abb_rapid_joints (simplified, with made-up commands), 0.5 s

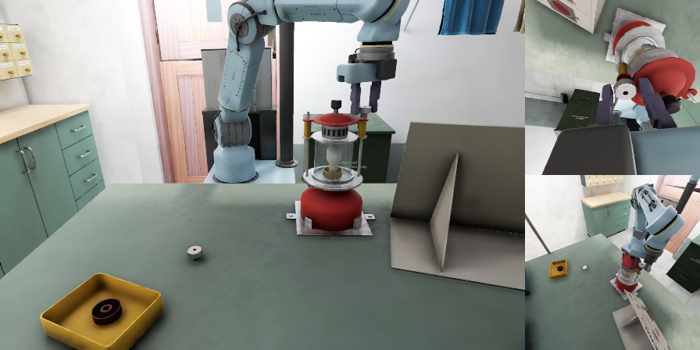R joints -19 30 38 69 -51 104 -5, 472 357 259, 1 0 -100, 46 -89 1, 34. Torso joints 391. Base. Camera 1184 180 405, -92 -7 -39, -6 100 -3
MoveAbsJ [-19.0,30.5,38.4,69.4,-51.4,103.6,-5.0], v10, fine, tool0;
g_MoveTo 34.4;
Set_torso [391.0];
Set_base [0.0,0.0,0.0];

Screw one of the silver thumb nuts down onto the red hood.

MoveAbsJ [-12.4,30.0,47.7,73.6,-54.6,102.8,-61.5], v80, fine, tool0;
Set_base [0.0,0.1,0.0];
